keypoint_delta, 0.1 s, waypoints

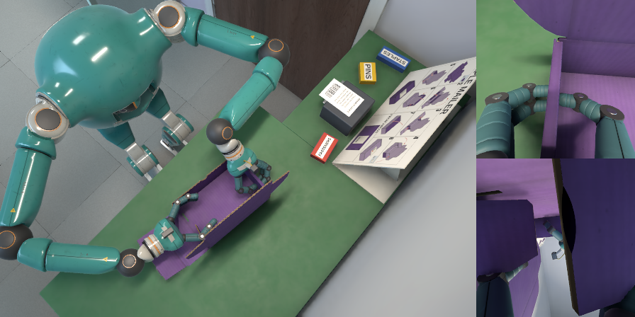R -143 1086 218, 77 18 62, -62 -6 79, 70, tips 0 -43 146, 12 43 146, -12 43 147. L 18 1144 301, 45 77 -45, -74 4 -67, 5, tips 0 10 127, 12 -12 129, -12 -12 129. Base. Camera 1159, -4 95 32, 100 4 0

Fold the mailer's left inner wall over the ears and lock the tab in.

R501522497504493498498487504t500499500i500499501m500500500 L501520499495501497502500502t500501500i500500500m500501500 B500501500
